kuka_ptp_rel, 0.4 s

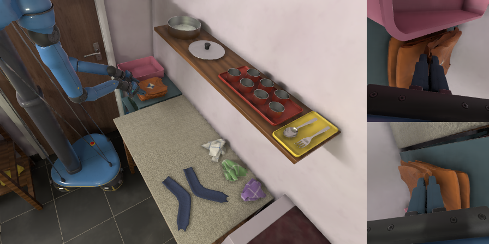R joints -28 0 75 -47 -40 -28, 548 -81 82, 78 -11 -61, -61 4 -79, 6. L joints -21 -1 76 -20 -25 -61, 559 62 81, 77 -15 -62, 62 -5 79, 8. Torso joints 835. Base. Camera 79 -1228 1147, 40 53 -75, 84 -54 7

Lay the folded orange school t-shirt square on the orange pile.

R: PTP_REL {A1 -0.89, A2 -0.57, A3 -2.79, A4 -5.77, A5 2.69, A6 6.63}
R: GRIP(4.4)
L: PTP_REL {A1 -0.90, A2 -0.82, A3 -2.58, A4 -8.14, A5 4.20, A6 8.62}
L: GRIP(6.7)
